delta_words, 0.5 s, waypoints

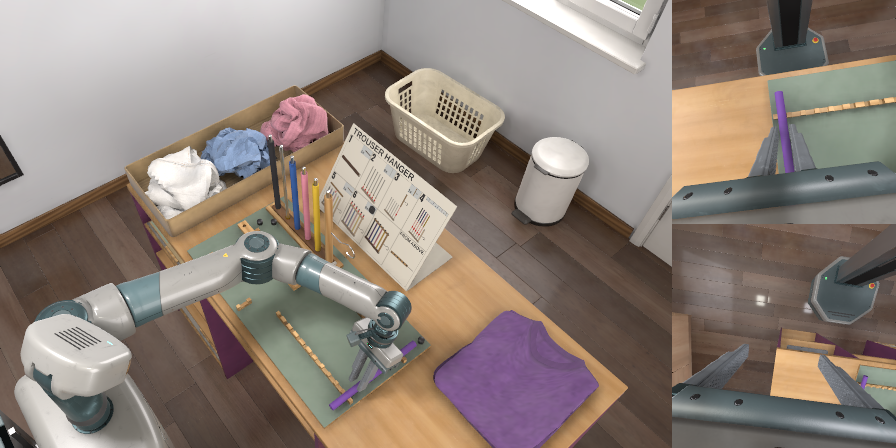R 119 1130 153, 0 100 0, -62 0 79, 128. L 55 1379 614, -27 94 -22, -62 1 79, 21. Base. Camera 1442, 0 78 63, 100 0 0

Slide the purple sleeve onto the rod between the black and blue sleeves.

R right 0 tipaway 0 L down 28 tipaway 0 B500500500
